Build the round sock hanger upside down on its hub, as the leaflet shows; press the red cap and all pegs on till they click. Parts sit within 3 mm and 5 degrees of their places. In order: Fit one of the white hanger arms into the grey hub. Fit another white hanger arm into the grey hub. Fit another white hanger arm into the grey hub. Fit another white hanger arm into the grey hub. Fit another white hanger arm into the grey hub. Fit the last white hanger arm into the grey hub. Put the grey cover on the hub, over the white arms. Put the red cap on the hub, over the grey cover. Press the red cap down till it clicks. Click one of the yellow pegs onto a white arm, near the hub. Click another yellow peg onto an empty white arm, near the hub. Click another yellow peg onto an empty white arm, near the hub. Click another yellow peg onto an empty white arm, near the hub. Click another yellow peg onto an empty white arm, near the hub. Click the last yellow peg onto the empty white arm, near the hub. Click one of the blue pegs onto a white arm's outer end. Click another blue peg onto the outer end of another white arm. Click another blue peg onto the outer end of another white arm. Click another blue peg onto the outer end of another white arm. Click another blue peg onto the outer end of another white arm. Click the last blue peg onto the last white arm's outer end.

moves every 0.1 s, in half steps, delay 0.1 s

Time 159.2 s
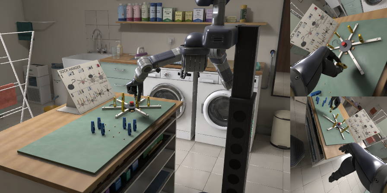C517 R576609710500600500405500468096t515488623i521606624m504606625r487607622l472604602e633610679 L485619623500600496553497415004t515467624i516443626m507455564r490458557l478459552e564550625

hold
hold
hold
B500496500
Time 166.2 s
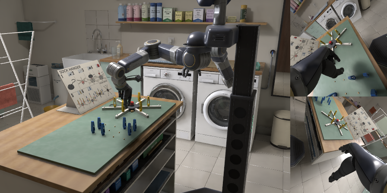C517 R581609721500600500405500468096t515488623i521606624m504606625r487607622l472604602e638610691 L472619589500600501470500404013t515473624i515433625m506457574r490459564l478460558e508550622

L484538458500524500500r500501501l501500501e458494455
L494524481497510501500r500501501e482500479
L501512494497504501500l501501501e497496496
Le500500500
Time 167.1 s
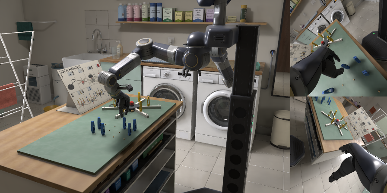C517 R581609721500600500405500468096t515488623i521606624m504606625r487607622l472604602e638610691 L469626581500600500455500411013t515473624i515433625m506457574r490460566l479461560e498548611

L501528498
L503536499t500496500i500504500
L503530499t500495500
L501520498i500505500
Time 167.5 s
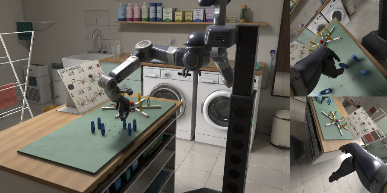C517 R581609721500600500405500468096t515488623i521606624m504606625r487607622l472604602e638610691 L469632581500600500455500411012t515472624i515434625m506457574r490460566l479461560e497551611

L502510496t500496500i500505500
Lt499496500i500505500
Lt500496500i501505500
Lt500499500i500502500
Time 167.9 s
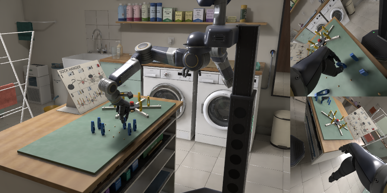C517 R581609721500600500405500468096t515488623i521606624m504606625r487607622l472604602e638610691 L469635581500600500455500411004t515467624i516440626m506457574r490460566l479461560e497553610

Lt501496498i501505498m500500499l500500499
Lt501492497i501509497m500500497r500500497l500500498
L501498498t501489496i502510496l501500497
L500486500t501490497i501508497m500500497r500500497e500486500
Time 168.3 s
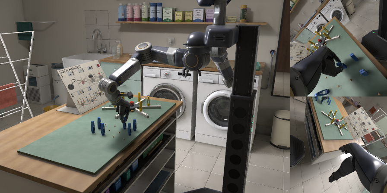C517 R581609721500600500405500468096t515488623i521606624m504606625r487607622l472604602e638610691 L469635581500600500455500411002t515466624i516441625m506457573r490460565l479461559e497553610

L502468505t501492498m500500497r500500497l501499497e504476505
L507442524i501507498m500500497r500500497e519458519
L513420548t501493498m500500497r500500497l500500498e537422529
L519410578m500500497r500500497l500500498e558412540
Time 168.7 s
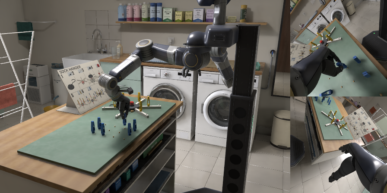C517 R581609721500600500405500468096t515488623i521606624m504606625r487607622l472604602e638610690 L469628584500600500455500411002t515466624i516442625m506456570r490460561l479460555e499547613

L524414604i501507498m500500497l500500498e578424549
L528438617m500500497r499499498l500499498e585448550
L529464620
L527484619501498498500m500499498l500499499e579504547
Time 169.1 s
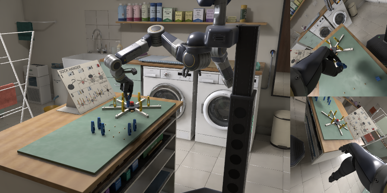C517 R581609721500600500405500468096t515488623i521606624m504606625r487607622l472604602e638610691 L474611605500600500455499411002t515466624i516441625m506456566r490460558l479460553e515531622

L527494619r500498499l500499499e577532548
L529500620e573538541
L529500620502500501500i501506498e570528531
L527500619t501494498e557524521
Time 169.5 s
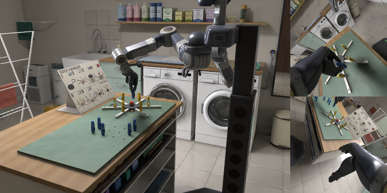C517 R581609721500600500405500468096t515488623i521606624m504606625r487607622l472604602e638610691 L480608632501600499456500410003t515466624i516441625m506455564r490458557l478459552e532535632

L527498619e548526517
L527500619e544520512
L527502619e529522509
L526506621
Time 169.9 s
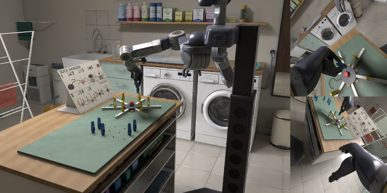C517 R581609721500600500405500468096t515488623i521606624m504606625r487607622l472604602e638610691 L486609660500600499456499410003t516466624i516441625m506455564r490458557l478459552e544540636

L527516619
L525534606
L518552589e484536500
L512562558
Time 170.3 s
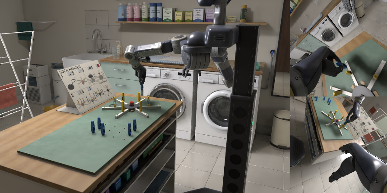C517 R581609721500600500405500468096t515488623i521606624m504606625r487607622l472604602e638610691 L492613686500600499456499410003t516466624i516441625m506455564r490458557l478459552e546547638

L505562530
L500548509
L498528499503498499500
L499512497
